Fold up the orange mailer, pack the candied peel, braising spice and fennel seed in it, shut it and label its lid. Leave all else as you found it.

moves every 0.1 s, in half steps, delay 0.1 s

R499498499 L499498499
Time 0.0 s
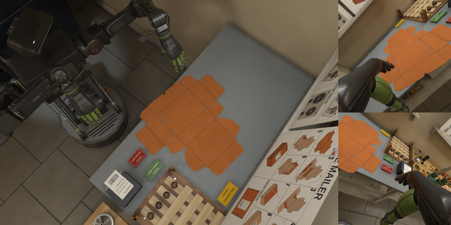C572 R422745332499600500566500425096t515488623i521606624m504606625r487607622l472604602e351704296 L506750397501600500434500575096t515512623i521394624m504394625r487393622l472396602e468744474

R499496499 L499494499
R499486499e501488501 L499486499e500490500
R497474500e501474501 L499472499e501478499
R499462499e501462501 L499460499e500466500
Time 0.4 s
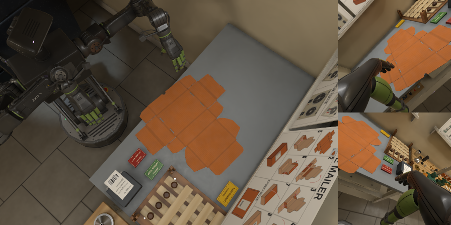C572 R422743332499600500566501425096t515488623i521606624m504606625r487607622l472604602e351703296 L506748397501600500435500576096t515512623i521394624m504394625r487393622l472396602e467743474

R499452499e501458501 L497452500e499454501
R499448499e500456503 L497448500e499450501
R497454500e501458501 L499452499e500456500
R497456500e501458501 L499454499e500458500
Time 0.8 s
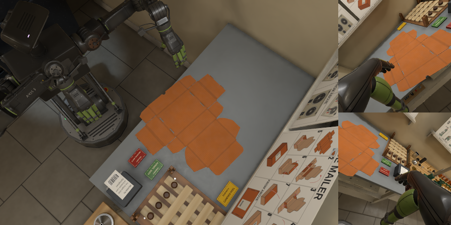C572 R422733332499600500566500425096t515488623i521606624m504606625r487607622l472604602e351695297 L505738398501600500434500576096t515512623i521394624m504394625r487393622l472396602e467733474

R499460499e501458501 L499458499e500464500
R499458499e501458501 L499458499e500464500
R496458499e501460501 L497458497e500462500
R496460499e501460501 L499458499e500462500
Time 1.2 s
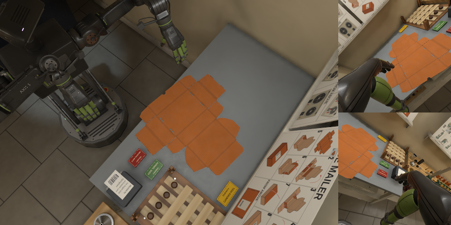C572 R422725332499600500566500425096t515488623i521606624m504606625r487607622l472604602e351686297 L506729397501600500435500576096t515512623i521394624m504394625r487393622l472396602e467724474

R499460499e501460501 L497458500e500464500
R499458499e501460501 L497458500e500464500
R497458500e503460500 L499458499e500462500
R497458500e503458500 L499458499e501462499
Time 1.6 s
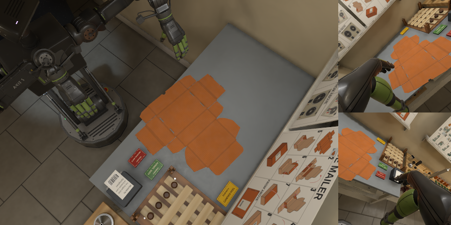C572 R422716332499600500566501425096t515488623i521606624m504606625r487607622l472604602e351677297 L506721397501600500434500576096t515512623i521394624m504394625r487393622l472396602e467715474

R497458500e501456501 L497456500e501462499
R497460500e501458501 L496458499e501464499
R497460500e503460500 L496460499e501464499
R499466499e504462498 L497466500e504474498
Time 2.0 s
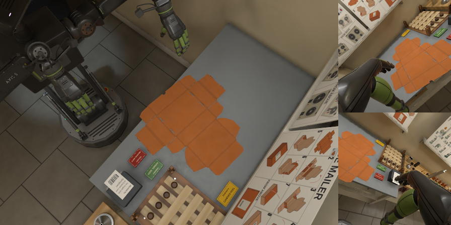C572 R422707332499600500566501425096t515488623i521606624m504606625r487607622l472604602e351668297 L506712397501600500434500576096t515512623i521394624m504394625r487393622l472396602e467706474

R497478500e504472498 L499476499e504486498
Re503486500
hold
L496496502
